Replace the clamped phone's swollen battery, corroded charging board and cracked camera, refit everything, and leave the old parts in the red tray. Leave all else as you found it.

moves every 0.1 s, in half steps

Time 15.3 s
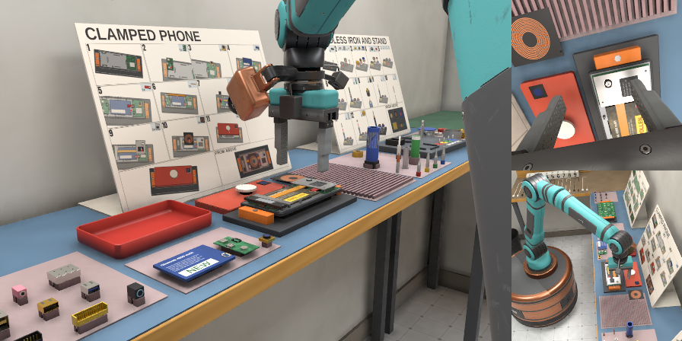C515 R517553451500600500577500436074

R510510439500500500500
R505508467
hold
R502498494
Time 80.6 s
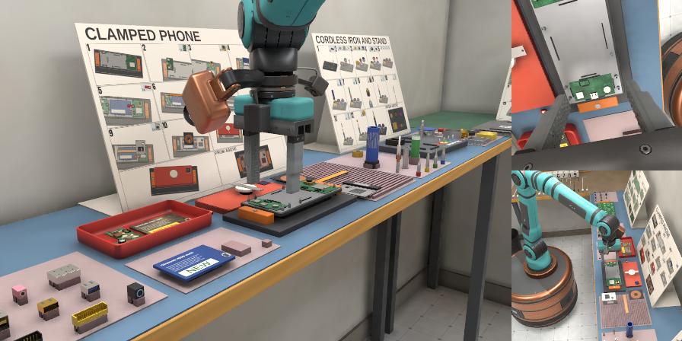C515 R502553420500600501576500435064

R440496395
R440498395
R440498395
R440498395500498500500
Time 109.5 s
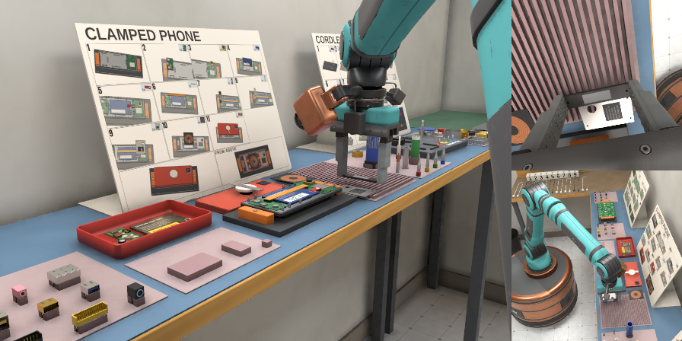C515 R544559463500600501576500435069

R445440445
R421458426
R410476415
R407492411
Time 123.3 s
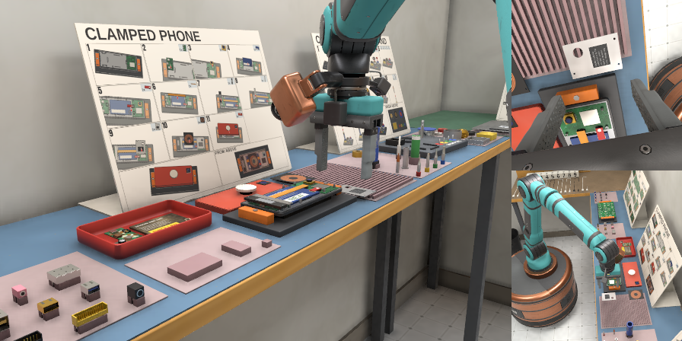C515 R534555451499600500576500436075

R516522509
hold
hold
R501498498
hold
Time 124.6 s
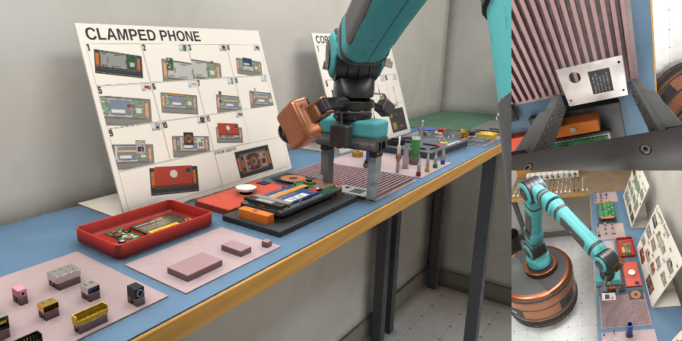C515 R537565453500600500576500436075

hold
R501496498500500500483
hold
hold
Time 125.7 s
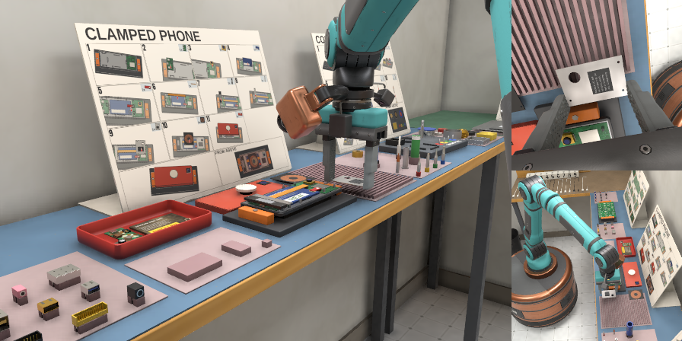C515 R536559453500600500576500435065

R422452459
R413478453
R427506461
R451518473
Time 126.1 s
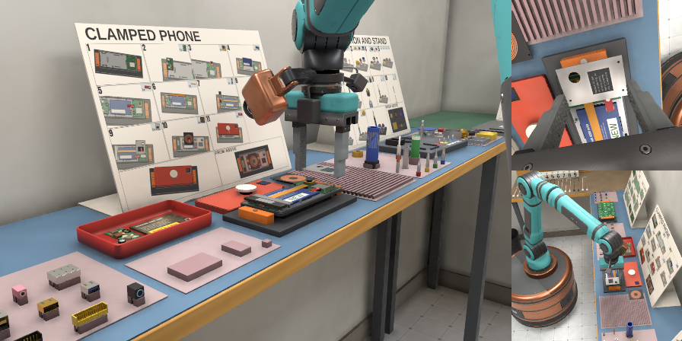C515 R522554445501600500576500436065

R476516485
hold
hold
R501498498
hold
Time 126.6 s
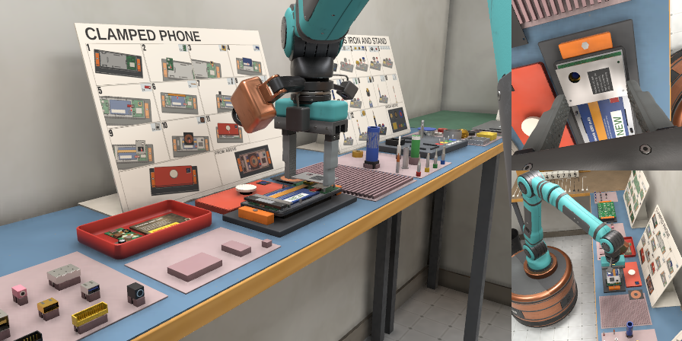C515 R519556444500600500576500436065

hold
R501502498
R500508496
R500512496503500499500
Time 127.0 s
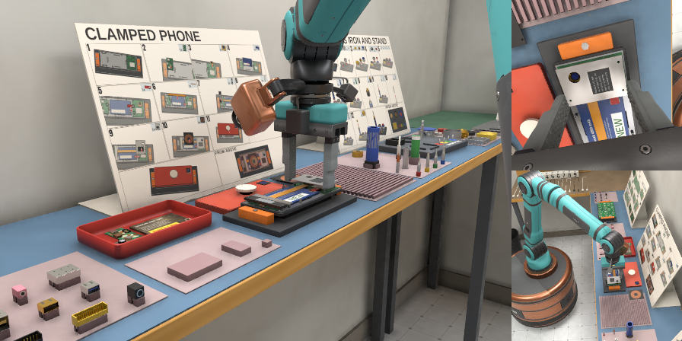C515 R519558444500600500576500436065

R499510497
R501504498
hold
hold
R501502498499500502510
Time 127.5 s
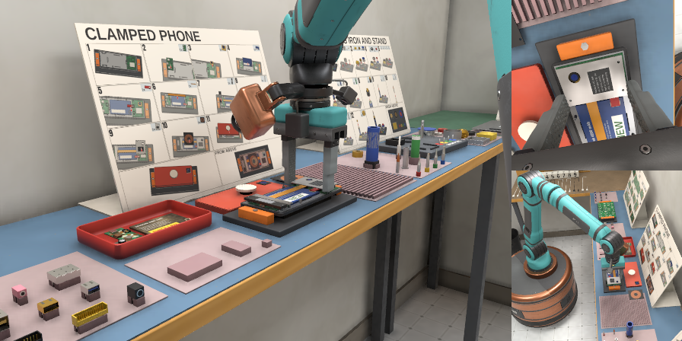C515 R519559444500600501576500436065

R501502498500500500506
R501500498500500500500
hold
hold
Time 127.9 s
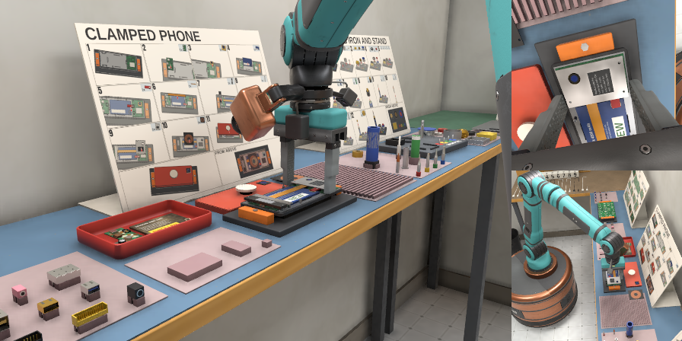C515 R519559444500600501576500436071

hold
R501488498
R503480499
R507480505
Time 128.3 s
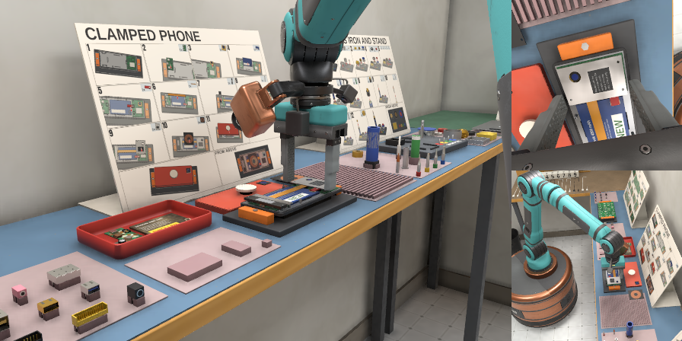C515 R519557444500600501576500436071

R511486509499500502500
R511494509
hold
hold
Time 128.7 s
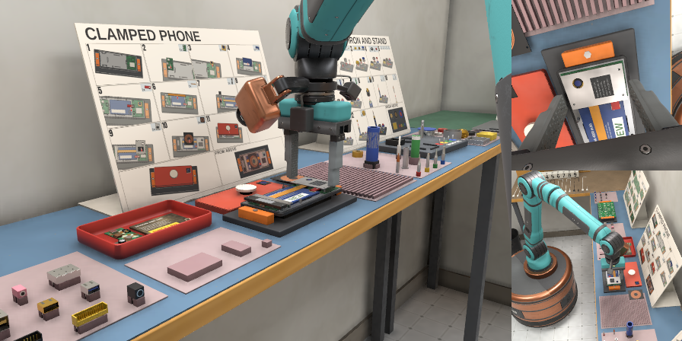C515 R520557445499600500577501436071

hold
R501496498500500500460
R501496498500500500460
R501496498500500500460
R501498498500500500480
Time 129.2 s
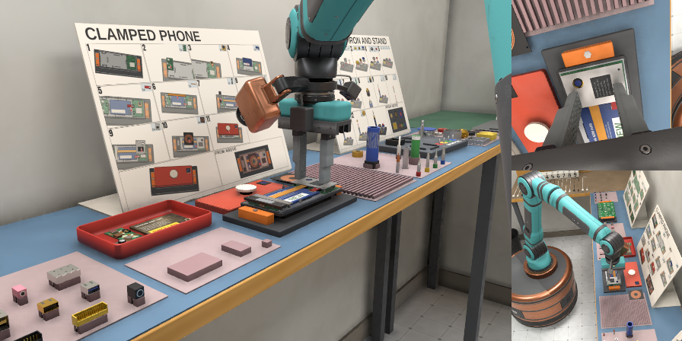C515 R520557446500600500577500436037

hold
hold
hold
R500504496
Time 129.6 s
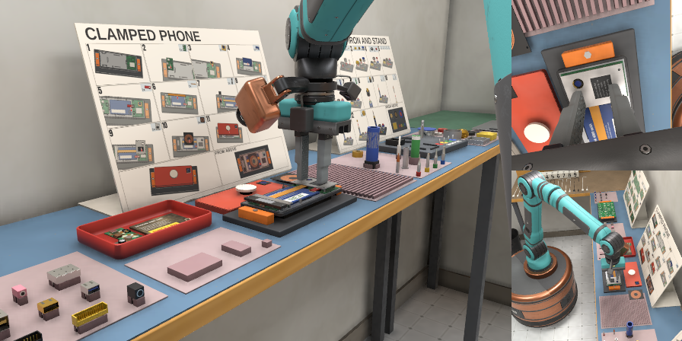C515 R520557446500600500577500436028

R499510497
R501516498
R501516498
R501518498
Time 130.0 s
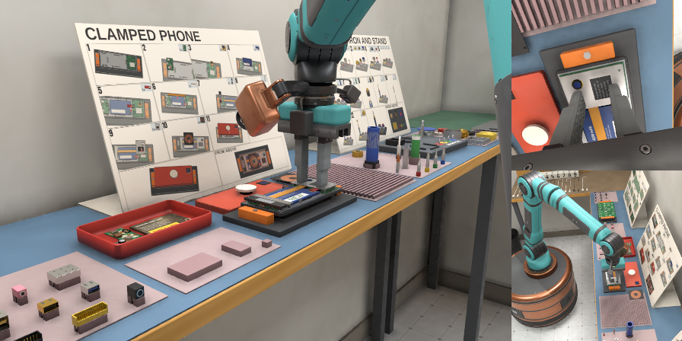C515 R520558445500600500577501436028

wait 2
R501498498
R498480504
R491468533
R482464564502500501540
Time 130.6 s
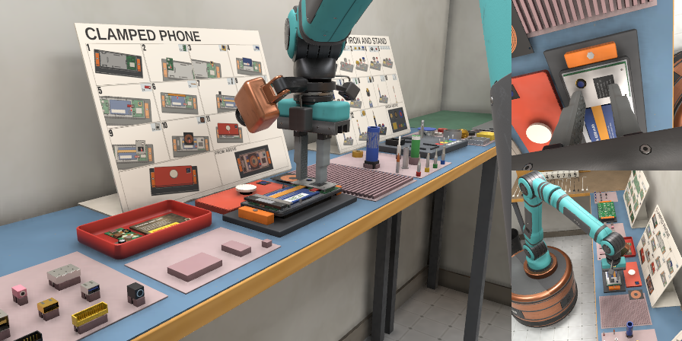C515 R520557446500600500577500436028

R475474591500500500540
R473490601500500500540
R473504601501500498526
R474518593
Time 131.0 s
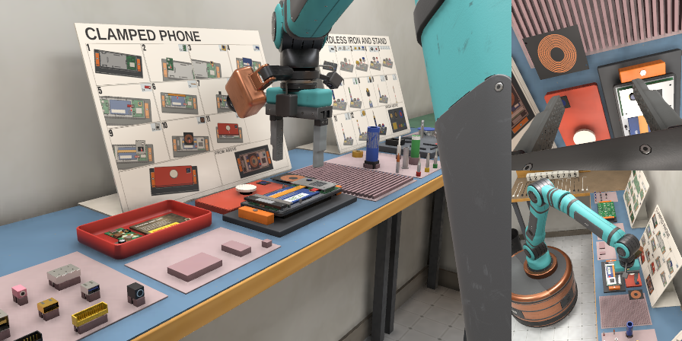C515 R515554465500600500576500435079

R481528566
R490532539502500501500
R496520514
hold
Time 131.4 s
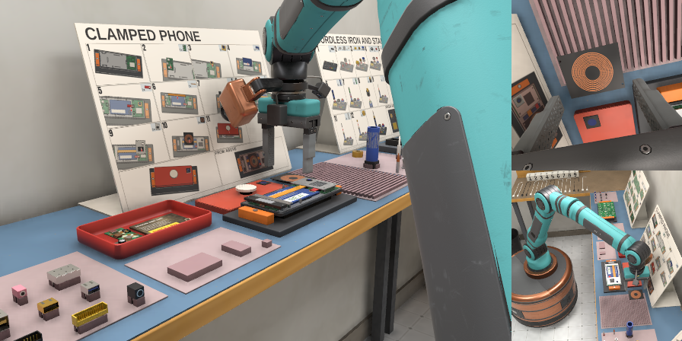C515 R512559474500600500576500435079

R501498498
hold
hold
R501512498
R501524498
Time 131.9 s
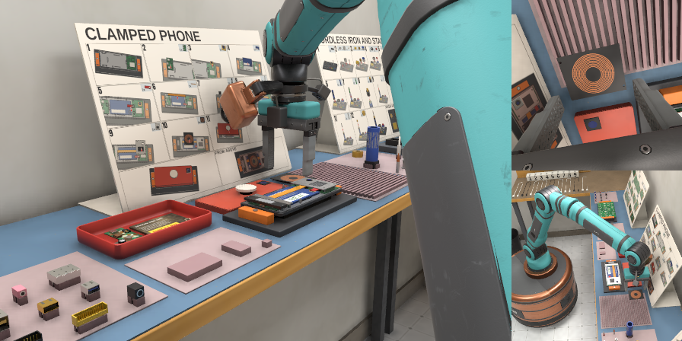C515 R512561474500600500576500436079

R501528498
R501522498
R501512498
hold
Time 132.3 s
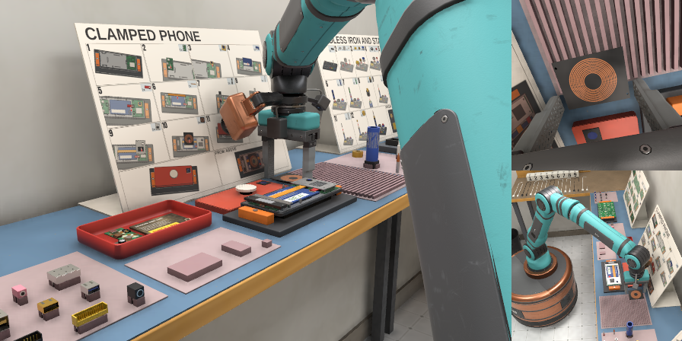C515 R512565475500600500576500436079

hold
hold
R501496498500500500483
hold
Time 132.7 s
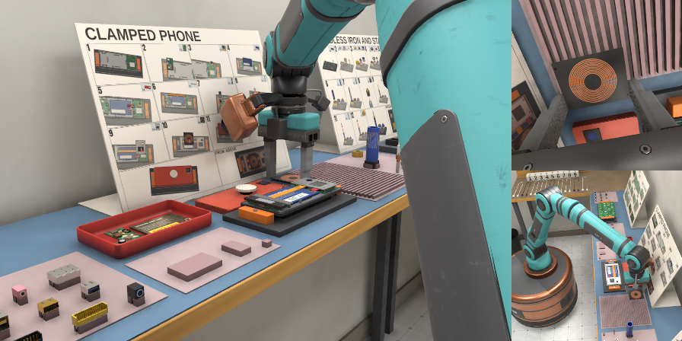C515 R512565475500600500576500436069

hold
hold
hold
R501496498500500500504
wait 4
R502476496
R500456489
R498438464
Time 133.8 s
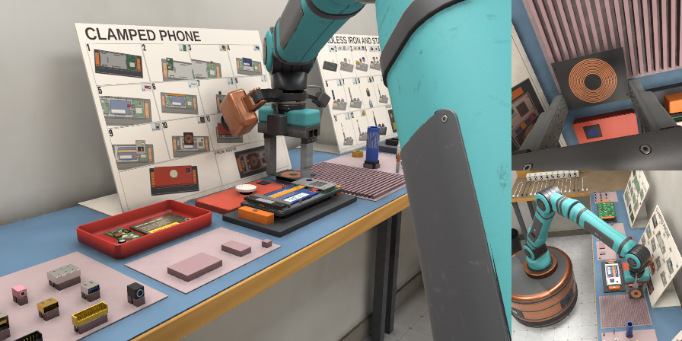C515 R512563475500600500576500436069

R495436435
R492450406
R490470390
R489488381
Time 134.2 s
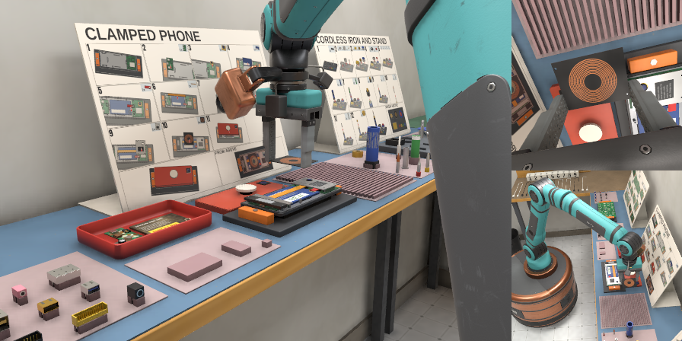C515 R511553460500600501576500435069

R487496380
R489500381
R491504388
R493512413
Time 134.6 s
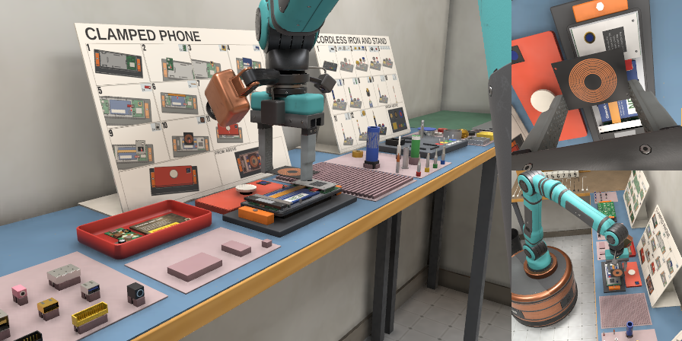C515 R509553441500600501576500436069

R494518441
R497516471
R499508487
hold
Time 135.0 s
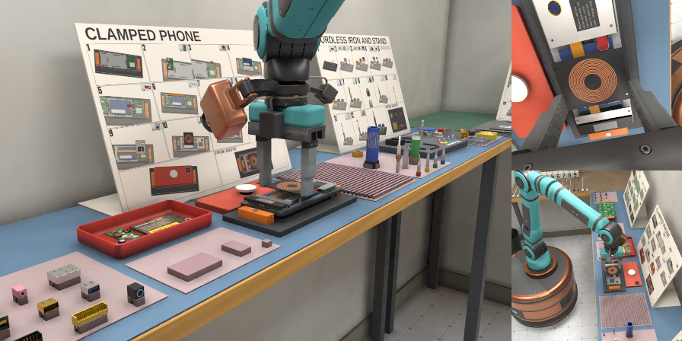C515 R509557431500600500576500435069

hold
hold
R501502498
R499506497
R499510497
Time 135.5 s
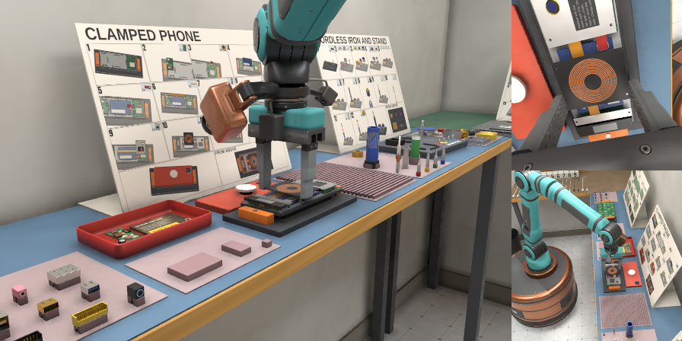C515 R508558431500600500576500436069

R499508497
R501506498
hold
hold
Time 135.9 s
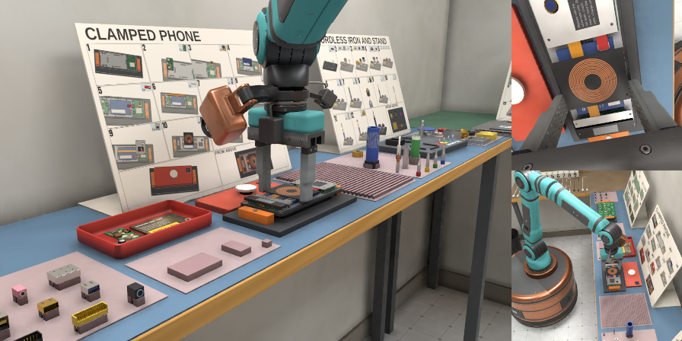C515 R508559431500600500576500436069

R501500498500498500510
R501500498500498500506
hold
hold
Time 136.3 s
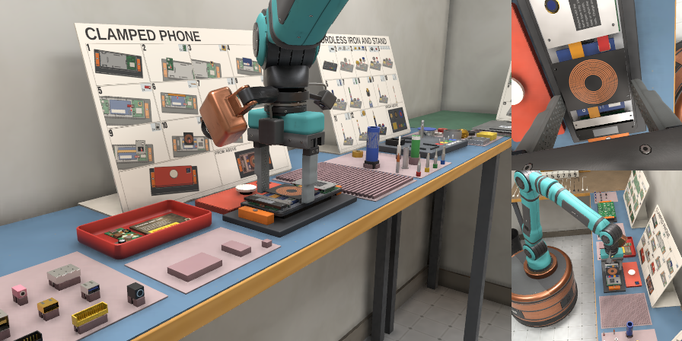C515 R508559431500600500577500436075

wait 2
R504488502
R508478506
R514480512500502500500
R518488518
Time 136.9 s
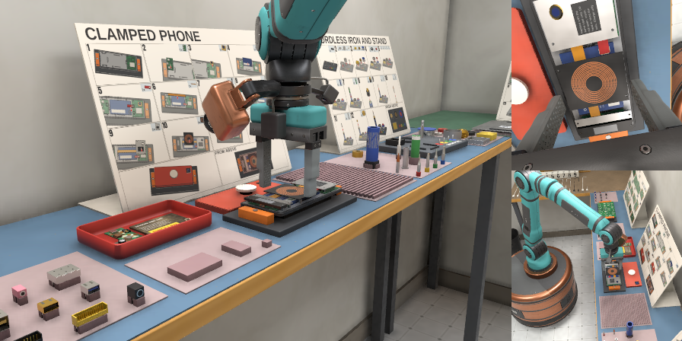C515 R510557432500600500577500436075

R514496514
R508498506
R503496499
hold
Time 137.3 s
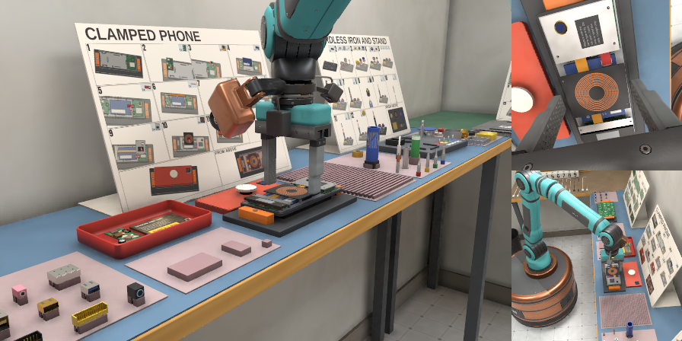C515 R511557435500600500576500436075

hold
R501498498502500501460
hold
hold
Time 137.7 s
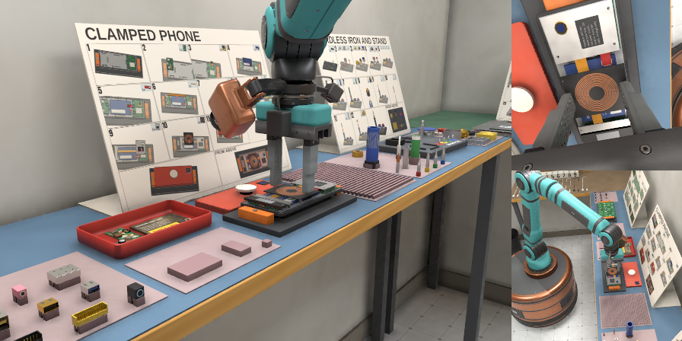C515 R511557435500600500576500436052

hold
hold
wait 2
R501504498
R501512498
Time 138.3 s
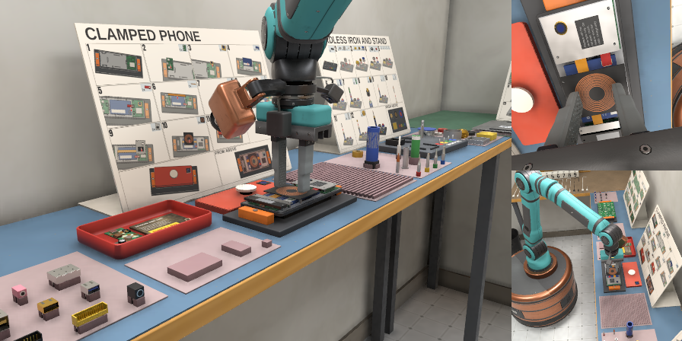C515 R511557435500600501576501436035

R501518498
R502516496
R502516496
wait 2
R498494499
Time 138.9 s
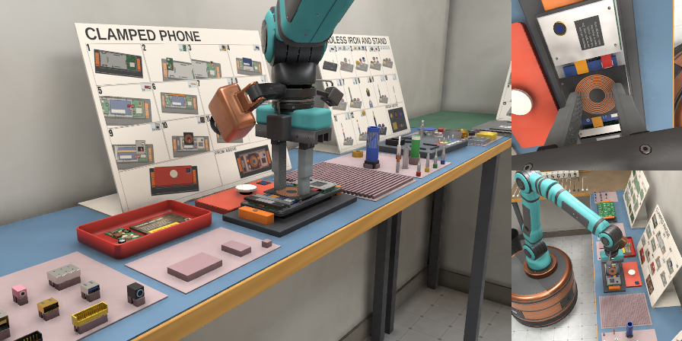C515 R511558435500600501576501436035

R491476505
R466464529
R440464555500500500513
R422484573
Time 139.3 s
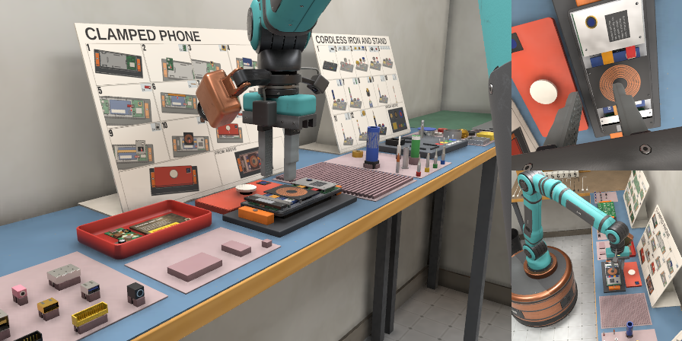C515 R504553441500600500576500436047

R418504576
R437520558
R459528537
R482520516
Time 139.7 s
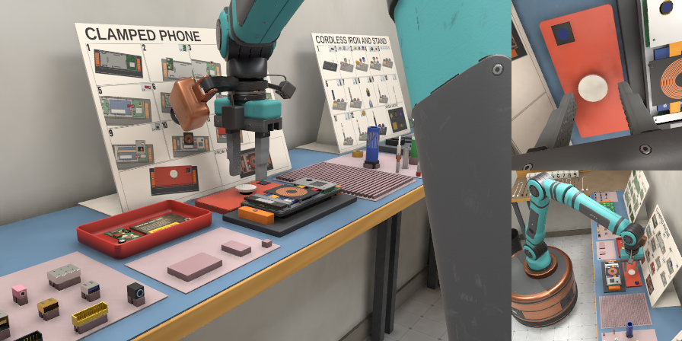C515 R493557452500600500576500435048

hold
hold
hold
R501512498
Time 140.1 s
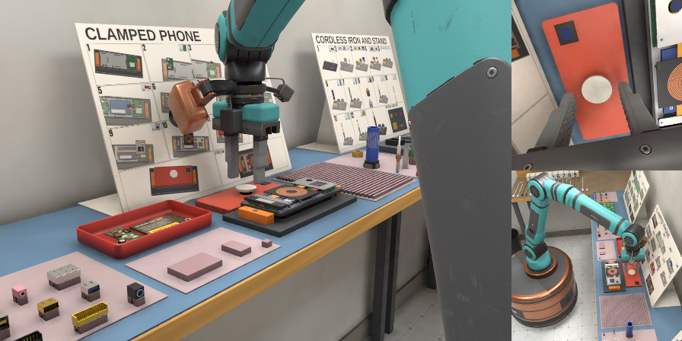C515 R493558452500600500576500436048

R499526497
R499530497
R499524497
R502512496
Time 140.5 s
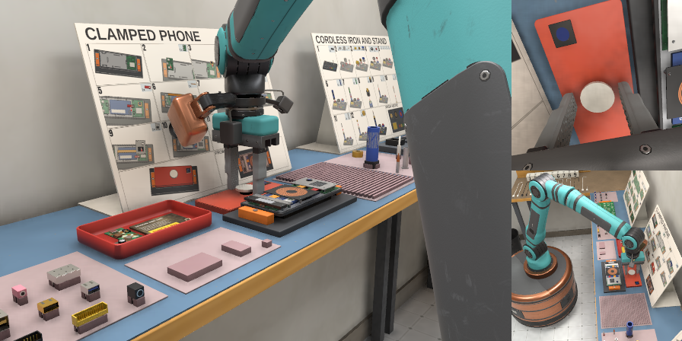C515 R493564452500600500576500436048

hold
hold
hold
R501498498500500500478
hold
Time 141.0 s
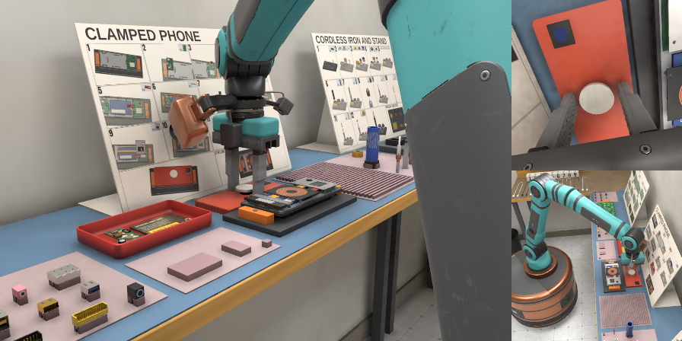C515 R493564452500600500576500436036

hold
hold
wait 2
R502476496
R508452492
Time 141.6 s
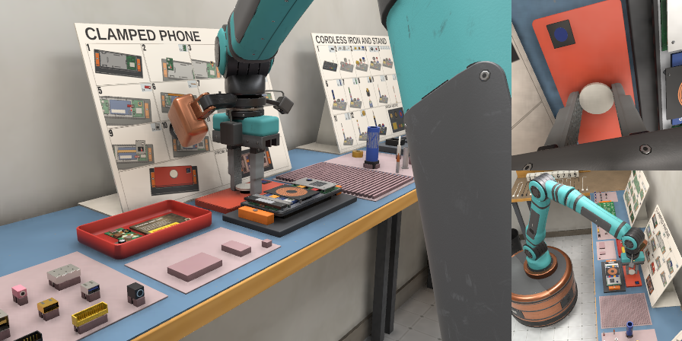C515 R493562452500600500576500436034

R529430473
R555428451
R578450433
R587478426
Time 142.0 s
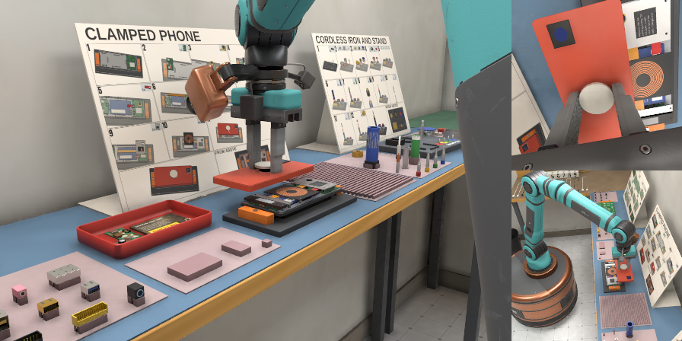C515 R503552443500600500577501436034

R573504435
R552514453
R529512473
hold
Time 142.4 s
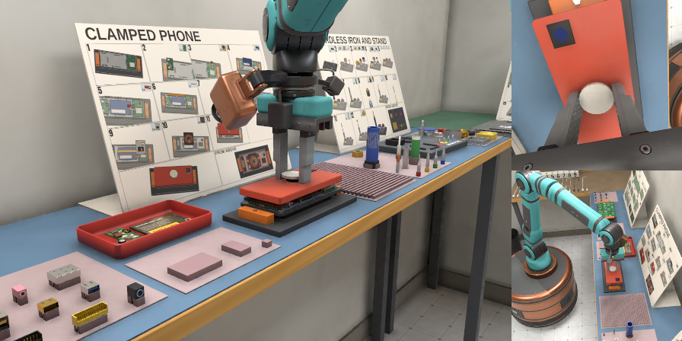C515 R512554436500600500576500436034

hold
hold
R499504497
R499512497
R499518497502500501500
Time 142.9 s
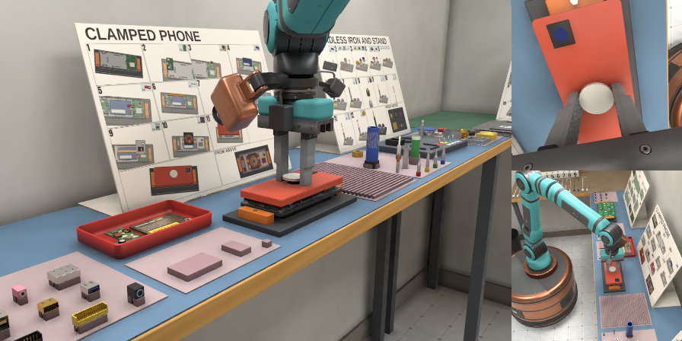C515 R512555436500600500576500436034

R501518498
R501516498
R501516498
R501518498
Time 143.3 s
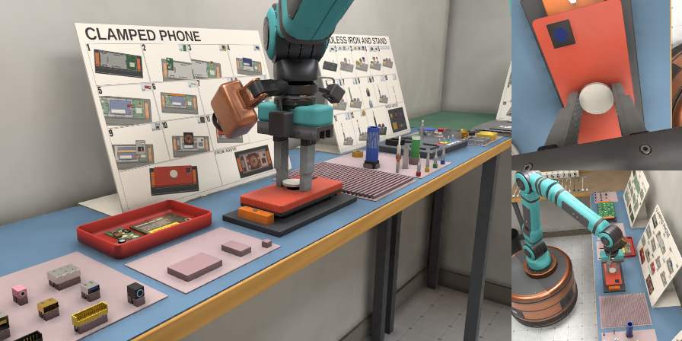C515 R512557436500600501576500436034

hold
hold
R501508498
R501500498500500500513
R501498498
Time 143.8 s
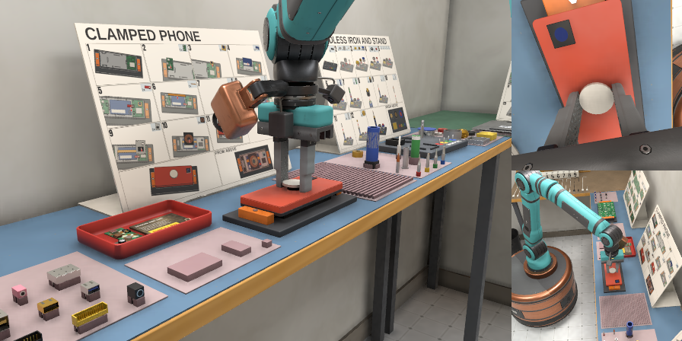C515 R512557436500600501576500436043

hold
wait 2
R502498496
hold
hold
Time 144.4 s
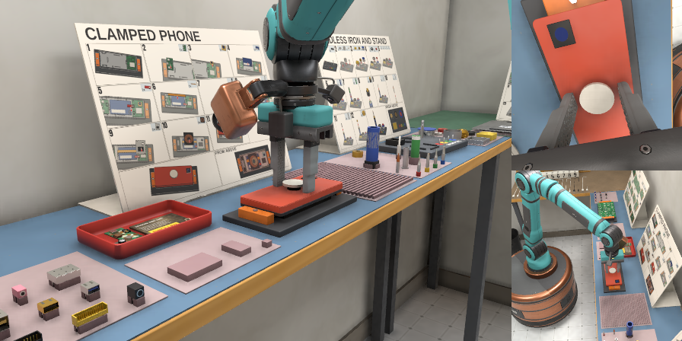C515 R512557436500600501576500436047

R502482496
R502462496
R504434495
R508416492
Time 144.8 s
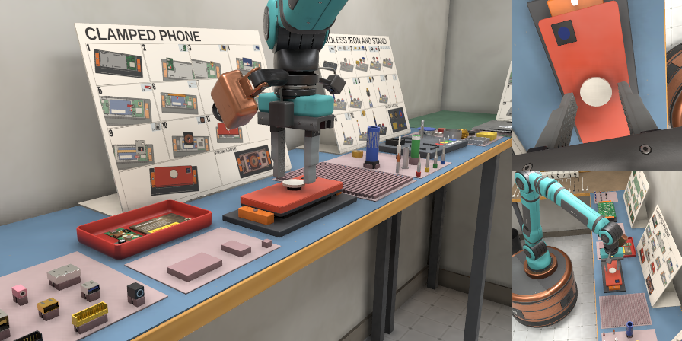C515 R512552435500600501576500436047

R518410484
R527414477
R529432473
R525452478
